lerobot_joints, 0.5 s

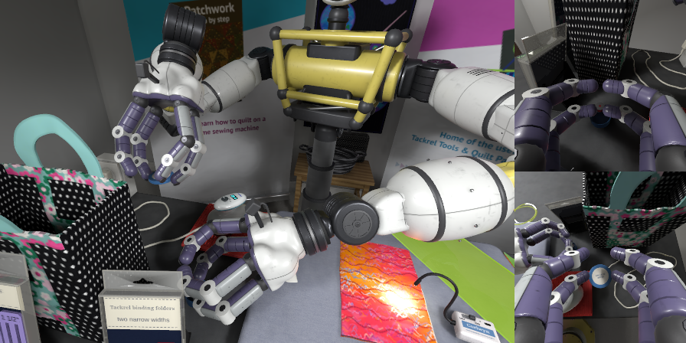R joints 68 15 -40 98 42 -105 123, 866 -101 214, 56 19 -81, 31 -95 0, 44, tips 29 -35 235, 29 35 234, -29 37 235, -29 -38 235. L joints 84 38 -99 91 -118 9 -66, 950 56 65, 61 -71 -36, -76 -65 -1, 8, tips 29 17 211, 29 -17 211, -29 -19 212, -29 19 212. Torso joints 577. Camera 1172 357 499, -74 -47 -49, -54 84 2
{"right_j1.pos": 67.7, "right_j2.pos": 14.9, "right_j3.pos": -40.0, "right_j4.pos": 97.8, "right_j5.pos": 41.7, "right_j6.pos": -104.9, "right_j7.pos": 122.6, "right_grip.pos": 22, "right_thumb_x.pos": 29.5, "right_thumb_y.pos": -34.9, "right_thumb_z.pos": 234.5, "right_index_x.pos": 29.5, "right_index_y.pos": 34.9, "right_index_z.pos": 234.4, "right_middle_x.pos": -29.5, "right_middle_y.pos": 37.2, "right_middle_z.pos": 234.7, "right_ring_x.pos": -29.5, "right_ring_y.pos": -37.6, "right_ring_z.pos": 234.8, "left_j1.pos": 84.4, "left_j2.pos": 38.1, "left_j3.pos": -98.8, "left_j4.pos": 90.6, "left_j5.pos": -117.7, "left_j6.pos": 9.4, "left_j7.pos": -66.3, "left_grip.pos": 4, "left_thumb_x.pos": 29.5, "left_thumb_y.pos": 16.6, "left_thumb_z.pos": 210.6, "left_index_x.pos": 29.5, "left_index_y.pos": -16.8, "left_index_z.pos": 210.6, "left_middle_x.pos": -29.5, "left_middle_y.pos": -18.9, "left_middle_z.pos": 211.9, "left_ring_x.pos": -29.5, "left_ring_y.pos": 18.5, "left_ring_z.pos": 211.6, "t1.pos": 577.2}

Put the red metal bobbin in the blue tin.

{"right_j1.pos": 68.1, "right_j2.pos": 14.8, "right_j3.pos": -39.9, "right_j4.pos": 97.6, "right_j5.pos": 41.9, "right_j6.pos": -105.2, "right_j7.pos": 122.6, "right_grip.pos": 22, "right_thumb_x.pos": 29.5, "right_thumb_y.pos": -34.4, "right_thumb_z.pos": 234.0, "right_index_x.pos": 29.5, "right_index_y.pos": 34.5, "right_index_z.pos": 234.5, "right_middle_x.pos": -29.5, "right_middle_y.pos": -10.7, "right_middle_z.pos": 213.9, "right_ring_x.pos": -29.5, "right_ring_y.pos": 11.3, "right_ring_z.pos": 213.9, "left_j1.pos": 88.8, "left_j2.pos": 37.5, "left_j3.pos": -105.4, "left_j4.pos": 90.1, "left_j5.pos": -110.6, "left_j6.pos": 6.2, "left_j7.pos": -69.8, "left_grip.pos": 4, "left_thumb_x.pos": 29.5, "left_thumb_y.pos": 17.1, "left_thumb_z.pos": 210.5, "left_index_x.pos": 29.5, "left_index_y.pos": -16.9, "left_index_z.pos": 210.7, "left_middle_x.pos": -29.5, "left_middle_y.pos": -10.3, "left_middle_z.pos": 206.8, "left_ring_x.pos": -29.5, "left_ring_y.pos": 11.1, "left_ring_z.pos": 207.5, "t1.pos": 572.7}
